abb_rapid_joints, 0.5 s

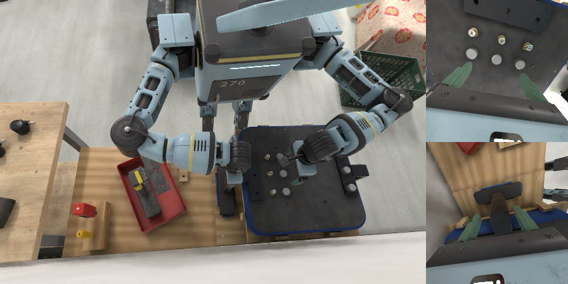R joints 104 33 -92 111 89 -87 -6, 415 -110 1005, 0 1 -100, -100 10 1, 72. L joints 106 32 -87 107 92 -93 -21, 433 113 1052, 0 0 -100, -99 11 0, 104. Torso joints 489. Base. Camera 623 -269 1836, -38 13 -91, 16 98 7
T_ROB_R: MoveAbsJ [103.9,32.6,-92.5,110.8,89.0,-87.2,-6.2], vmax, fine, tool0;
T_ROB_R: g_MoveTo 71.9;
T_ROB_L: MoveAbsJ [105.7,31.9,-86.6,107.0,92.3,-93.3,-20.8], vmax, fine, tool0;
T_ROB_L: g_MoveTo 104.2;
Set_torso [489.0];
Set_base [0.0,0.0,0.0];

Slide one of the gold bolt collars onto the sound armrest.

T_ROB_R: MoveAbsJ [105.1,50.8,-92.8,115.0,89.8,-87.6,-20.2], vmax, fine, tool0;
T_ROB_L: MoveAbsJ [106.0,31.9,-86.5,107.2,92.3,-93.5,-20.6], vmax, fine, tool0;
Set_torso [487.9];
Set_base [0.0,-0.2,0.0];
